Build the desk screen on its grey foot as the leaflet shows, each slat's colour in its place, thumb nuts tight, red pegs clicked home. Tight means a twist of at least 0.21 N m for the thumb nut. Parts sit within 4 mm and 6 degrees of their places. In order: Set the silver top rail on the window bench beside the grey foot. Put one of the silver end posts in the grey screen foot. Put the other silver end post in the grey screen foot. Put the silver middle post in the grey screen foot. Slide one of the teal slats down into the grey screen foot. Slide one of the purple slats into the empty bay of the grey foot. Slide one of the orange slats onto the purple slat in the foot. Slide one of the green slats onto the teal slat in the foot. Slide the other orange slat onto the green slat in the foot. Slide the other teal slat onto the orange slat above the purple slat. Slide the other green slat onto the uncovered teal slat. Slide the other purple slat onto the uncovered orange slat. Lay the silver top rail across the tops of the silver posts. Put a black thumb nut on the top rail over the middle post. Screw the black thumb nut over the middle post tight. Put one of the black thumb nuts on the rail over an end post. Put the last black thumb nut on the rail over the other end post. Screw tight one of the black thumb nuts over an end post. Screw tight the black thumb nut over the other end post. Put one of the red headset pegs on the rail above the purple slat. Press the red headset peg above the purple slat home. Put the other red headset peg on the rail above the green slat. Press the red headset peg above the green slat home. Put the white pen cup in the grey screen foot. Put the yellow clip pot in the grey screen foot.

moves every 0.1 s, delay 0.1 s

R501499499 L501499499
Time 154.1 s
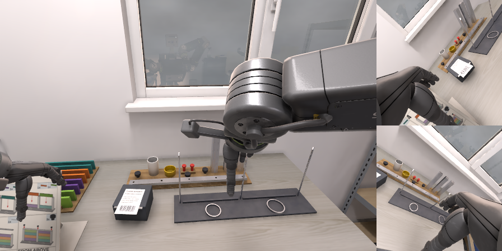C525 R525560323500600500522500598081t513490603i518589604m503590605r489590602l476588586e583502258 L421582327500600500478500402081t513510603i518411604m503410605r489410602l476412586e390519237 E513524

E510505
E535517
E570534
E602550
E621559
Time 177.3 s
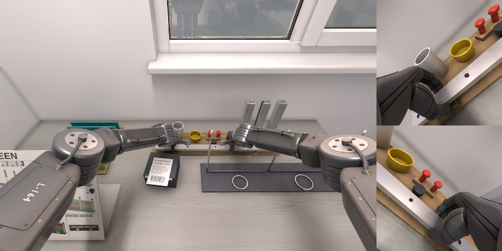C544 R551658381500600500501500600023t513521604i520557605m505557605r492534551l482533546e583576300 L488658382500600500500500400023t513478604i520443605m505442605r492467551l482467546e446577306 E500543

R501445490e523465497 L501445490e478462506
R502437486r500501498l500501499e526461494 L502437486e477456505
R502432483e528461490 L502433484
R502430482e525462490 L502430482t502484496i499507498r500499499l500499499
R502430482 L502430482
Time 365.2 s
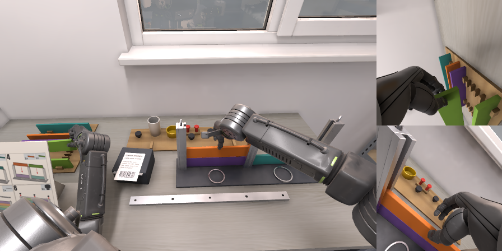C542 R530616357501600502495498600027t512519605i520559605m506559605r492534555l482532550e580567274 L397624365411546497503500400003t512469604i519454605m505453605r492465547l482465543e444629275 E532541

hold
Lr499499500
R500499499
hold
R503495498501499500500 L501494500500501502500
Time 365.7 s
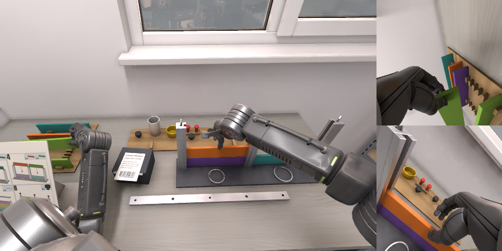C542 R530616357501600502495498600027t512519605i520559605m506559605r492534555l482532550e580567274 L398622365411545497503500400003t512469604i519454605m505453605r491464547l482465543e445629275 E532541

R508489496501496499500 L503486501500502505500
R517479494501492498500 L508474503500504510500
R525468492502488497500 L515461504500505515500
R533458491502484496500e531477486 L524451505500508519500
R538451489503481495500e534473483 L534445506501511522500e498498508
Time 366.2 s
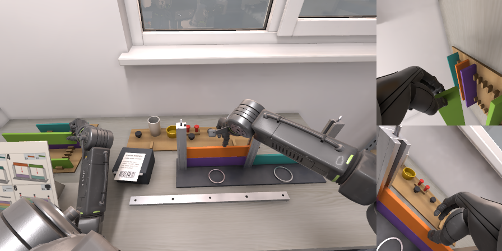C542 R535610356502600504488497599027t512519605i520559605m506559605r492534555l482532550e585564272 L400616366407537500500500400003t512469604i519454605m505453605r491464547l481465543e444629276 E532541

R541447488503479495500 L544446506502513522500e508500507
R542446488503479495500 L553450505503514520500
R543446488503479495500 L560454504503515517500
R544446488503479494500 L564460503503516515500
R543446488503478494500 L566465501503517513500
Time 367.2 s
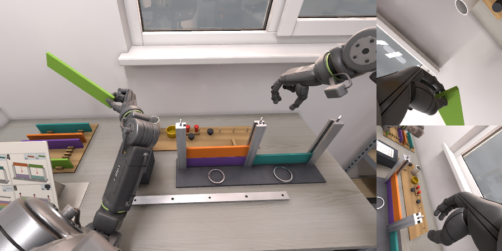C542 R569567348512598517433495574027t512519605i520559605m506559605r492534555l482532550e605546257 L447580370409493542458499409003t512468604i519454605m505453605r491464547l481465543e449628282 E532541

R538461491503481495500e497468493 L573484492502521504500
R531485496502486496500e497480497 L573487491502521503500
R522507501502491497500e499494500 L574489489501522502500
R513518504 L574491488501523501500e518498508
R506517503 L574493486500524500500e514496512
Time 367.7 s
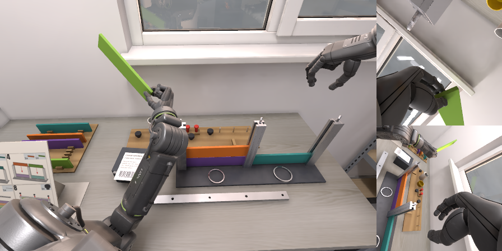C542 R584554345513596524417498555027t512519605i520559605m506559605r492534555l482532550e604536255 L478574368426487566434499425003t512468604i519454605m505453605r491464547l481465543e458628285 E532541

R502510501500500500500 L573495484499525499500e513496511
L572497482498526499500e515496510
R499501499 L572498480498527498500e513495512
L571499478497527498500e512494513
L571501476496528498500e509492516
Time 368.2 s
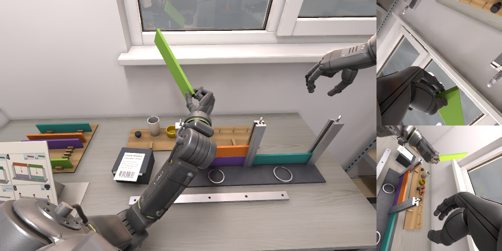C542 R586559346513596524416498554027t512519605i520559605m506559605r492534555l482532550e605538255 L509572362453488587412499452003t512468604i519454605m505453605r491464547l481465543e464627289 E532541

L569502474495530499500e507490519
L568504471493531499500e505489521
L566506468492532499500e506490520
L564507466491534500500e507490518
L562509463490535501500e507490517
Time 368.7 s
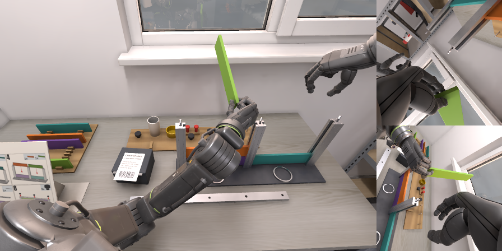C542 R585559347513596524416498554027t512519605i520559605m506559605r492534555l482532550e605538255 L539573352492496600400499492003t512468604i519454605m505453605r491464547l481465543e468623296 E532541

L559509461489536502500
L553510460488535502500
L545510461489533503500
L536509467491528503500
L526507475493522503500
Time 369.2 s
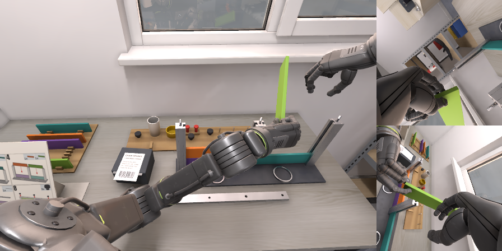C542 R585559347513596524416498554027t512519605i520559605m506559605r492534555l482532550e605538255 L565577335539510591408499539003t512468604i519454605m505453605r491464547l481465543e471619303 E532541

L516504484495514502500
L508502491497508501500
Lt506464477m498521486
hold
hold
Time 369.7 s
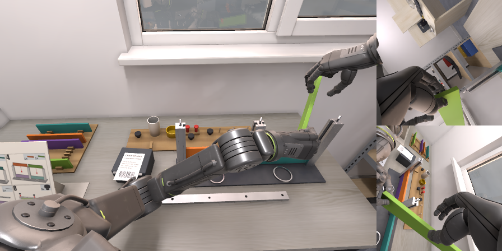C542 R585559346513596524416498554027t512519605i520559605m506559605r492534555l482532550e605538255 L573579328556517581418500557003t512469604i519454605m505453605r491464547l481465543e472615307 E532541

hold
hold
L499500500
R498500499
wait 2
R499499499 L499499499
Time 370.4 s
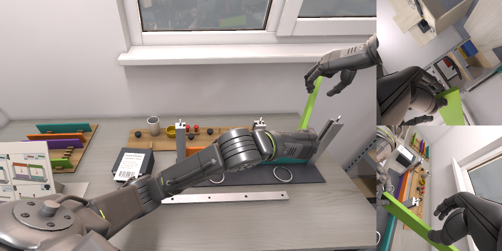C542 R585559347513596524416498554027t512519605i520559605m506559605r492534555l482532550e605538255 L573580328557517580418500558003t512469604i519454605m505453605r491464547l481465543e472615307 E532541

hold
hold
R500507501500499500500
R501515503
R502522504500499501500
R502523505
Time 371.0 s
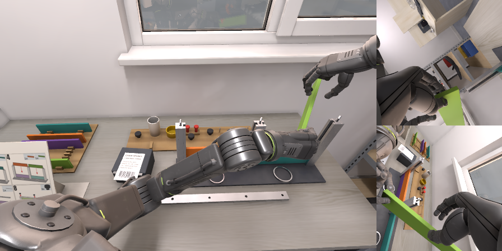C542 R586562347513596524416498554027t512519605i520559605m506559605r492534555l482532550e604539256 L573580328557517580418500558003t512469604i519454605m505453605r491464547l481465543e472615307 E532541

R502521504
R502517503
R501511501
hold
R499501499
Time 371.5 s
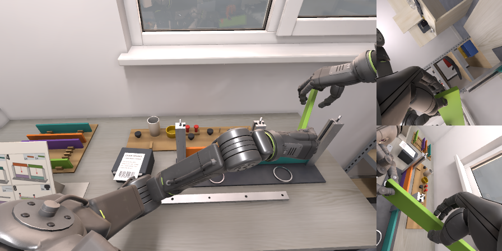C542 R587570349512596524415497553027t512519605i520559605m506559605r492534555l482532550e605544256 L573580328557517580418500558003t512469604i519454605m505453605r491464547l481465543e471615307 E532541

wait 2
R499500499t500506500i500494500m500495500
hold
Ri500494500m500495500
R499500499t500505500i500494500m500495500
Rt500505500i500494500m500495500
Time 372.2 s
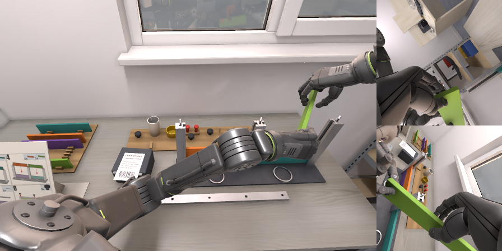C542 R587570349512596524416497553017t512525605i520554606m506555605r492534555l482532550e605544256 L573580328557517580418500558003t512469604i519454605m505453605r491464547l481465543e471615307 E532541

Rt500505500i500494500m500495500
Rt500505500i500494500m500495500
Rt500505500i500496500m500495500
Rt500501500i499499499m500494500
Rt500506498i499495498m499498499
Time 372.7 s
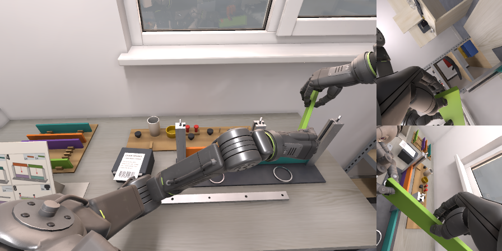C542 R586570349512596524416497553006t512529605i521548607m506548606r492534555l482532550e605545257 L573580328557517580418500558003t512469604i519454605m505453605r491464547l481465543e471615307 E532541

Rt501513495i498492497m499496497r500500498l500501499
Rt502520492i498490496m499494495l500500498
Rt502520492i498489496m499492495r500500497
Rl501500498
Rr500500498l501501498
Ri497489496r500500498 Li496519490m498522485
Rr500500498l500500498 Lt503480492i498510496m499512494
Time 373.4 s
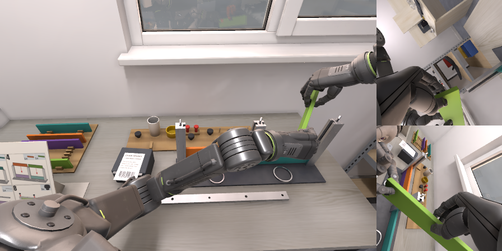C542 R586570349512596524416497553004t512531605i521547606m505547605r492534552l483533547e605545257 L573580328557517580418500558003t512469604i519454605m505453605r491464547l481465543e471615307 E532541

L499499500t499500500i499500500m500501500
Rm500492497r500500498l500500498 Lt500501500i499499500m500499500
L500500500t500501500i500498500m499498500
Lt500501499i500498499m500498499
Rr500501498l500501499 Lt500502499i500498499m500498499
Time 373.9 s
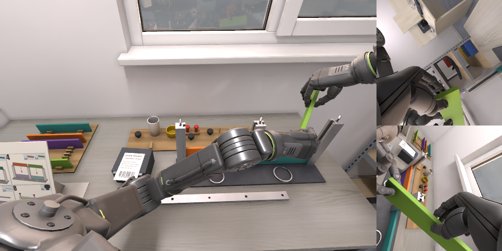C542 R587570349512596524416497553004t512530605i521547606m505547605r492534549l482533544e605545257 L573580328557517580418500558008t512471604i519451605m506451606r491464547l481465543e471615307 E532541

L497498495t500505500i500494500m500494500r500500501l500501502
L492497488t500504501m500495500r500502505
L486495481m500497500l501502505
L481494476i501499500r500501503l500501502
R501499503 L477491486501499499500r500500502l501502503e491505496
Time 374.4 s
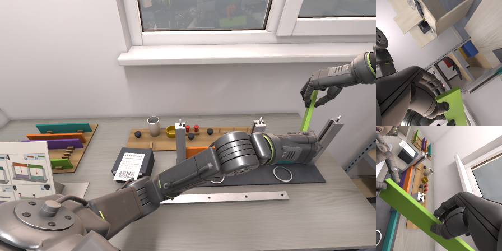C542 R586570349512596524416497553004t512530605i521547606m505547606r492535548l482534543e605545256 L570579325557517581418500558018t512476604i519445605m506446605r491466552l482466546e471616307 E532541

R506499510 L474488508502497499500l501501502e483499504
R512499520500503501500 L470486532503495498500i500501500r500500502e474493512
R518500529500508502500 L464484549504492497500e466488516
R517502527500515504500 L458485556505490497500r500500502l500500501e461488514
R511502517501522506500 L453486556505487497500
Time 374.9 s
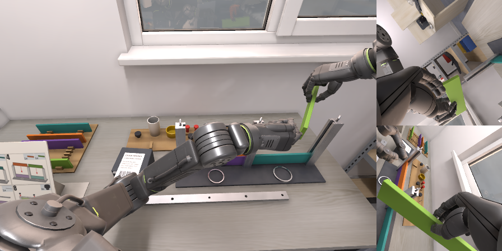C542 R591570357511597523418496557004t512530605i521546606m505547606r492535548l482534543e598544262 L558574333552513584415500553017t512476605i520446605m506446605r491466554l482468549e463615309 E532541

R505503505501527507500 L449489553505484498500
R501503497502530508500 L447492549504482498500
R500504495502531509500 L445496546504479499500l500499501e467499493
R498504495502531510500e521494480 L442500545503477499500e472503488
R498503495502531510500 L439504542502475500500e477506484
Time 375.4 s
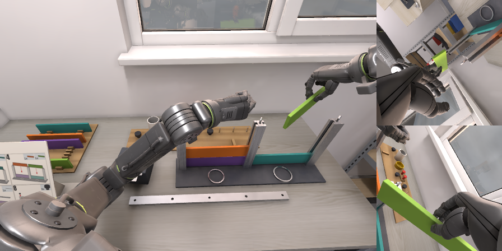C542 R593572359509597520448487584004t512530605i521546606m505547606r492535548l482534543e602545260 L536570356531506595405500531017t512476605i520446605m506446605r491466555l482467550e446611311 E532541

R498503495502531510500 L437507539501473500500e481509481
R499507495501528509500 L436510535500472500500e486511479
R499514496501524508500 L435512532499471500500e491513478
R499520497501517506500 L434515529498469500500e496514478
R499522498 L433518527498468500500e500515478
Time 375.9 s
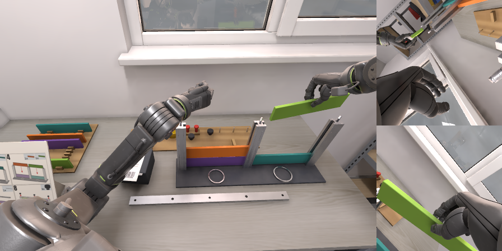C542 R593576358505598519487481597004t512530605i521546606m505547606r492535548l482534543e607540253 L509573372494506600400500494017t512476605i520446605m506446605r491466555l482467550e437614303 E532541

R499517498500504501500 L433521524497467499500
R500510498 L433523522496467499500
L433524519496467498500
L433526517495467497500
Ri497489496m500491495r500501499l500501499 L433528515495467496500
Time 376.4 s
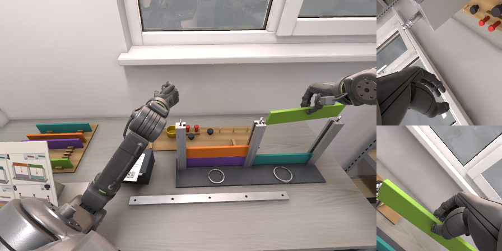C542 R592582358504598519493481598004t512530605i521546606m505547606r492535548l482534543e608541253 L479582382451511587413500451017t512476605i520446605m506446605r491466555l482467550e437620295 E532541

L433530514494467495500
L433531513494467495500
L433532511494467493500
L433534509494468492500
L434535508495469490500
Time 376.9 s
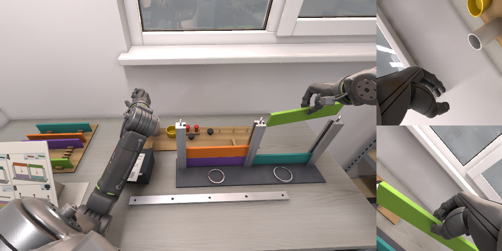C542 R592582358505598519493481598004t512530605i521546606m507547605r492535547l482535542e608541253 L450595388419522555444500417017t512476605i520446605m506446605r491466555l482467550e441623291 E532541

L434537507495470489500
L435538506495471487500
Rt504519492r499501500 L436540504496473485500
L437542503496475482500
L440543502497478480500
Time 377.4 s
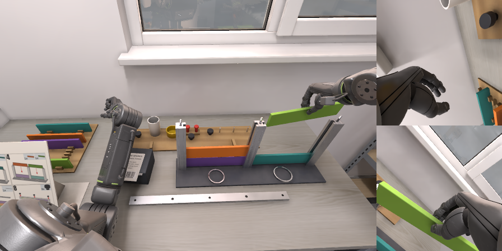C542 R592582358505598519493481598004t512530605i521546606m507547605r492536547l482535542e608541253 L422611390410540517482500402017t512476605i520446605m506446605r491466555l482467550e446623293 E532541

L444543501498482478500
L452540500499487479500
L462533499500493482500
L472527498500497487500
L478522498
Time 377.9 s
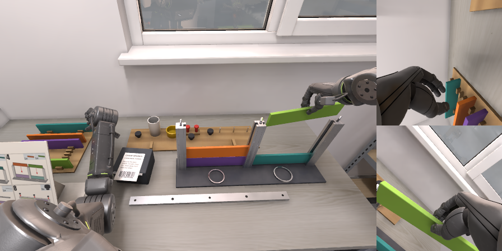C542 R593582358505598519493481598004t512530604i521546606m507547605r491536547l482535542e608541253 L401628390423564498503500400017t512476605i520446605m506446605r491466555l482467550e445620298 E532541

L481518498
L483516498
L487512498
hold
hold
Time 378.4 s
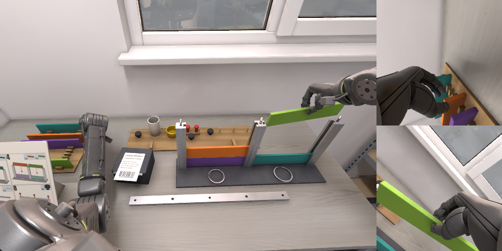C542 R593582358505598519493481598004t512530604i521546606m507547605r491536547l482535542e608541253 L394636390426567497503499400017t512476605i520446605m506446605r491466555l482467550e441620297 E532541

hold
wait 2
Rt505519493m498491495
L501499498
R501499498
hold
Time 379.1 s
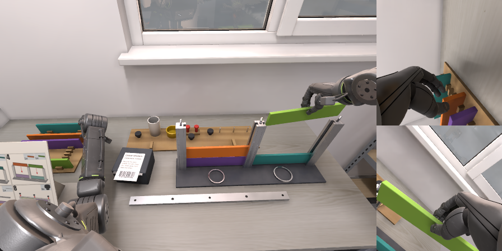C542 R593582358505598519493481598004t513530605i521546606m505547605r491536547l482535542e608541253 L393636390426567497503500400017t512476605i520446605m506446605r491466555l482467550e441620297 E532541

hold
hold
R500498498502502502500
R500498498503503503500
R501498498503504504500
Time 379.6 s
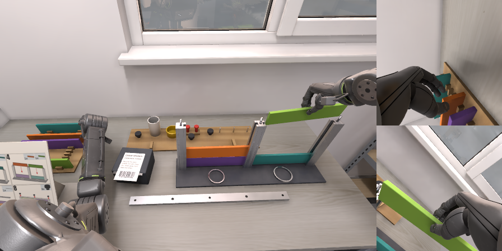C542 R593581358504598520494480598004t513530605i521546606m505547605r491536547l482535542e608541252 L393636390426567497503499400017t512476605i520446605m506446605r491466555l482467550e441620297 E532541

R501498498503503503500 L501498499
R501499498502502502500
hold
hold
hold
R500501499500501501500
